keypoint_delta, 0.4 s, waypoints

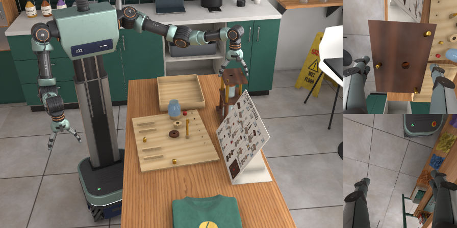R -578 1114 1453, 0 100 0, 91 0 41, 126, tips 0 -75 146, 12 74 147, -12 74 147. L 304 938 1807, 0 100 0, -100 0 -8, 126, tips 0 75 146, 12 -72 147, -12 -74 146. Base. Camera 1230, -2 55 83, 100 4 0

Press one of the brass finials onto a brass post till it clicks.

R500500500 L500491500501500500501500500t500500500i500498500m500500500 B500500500
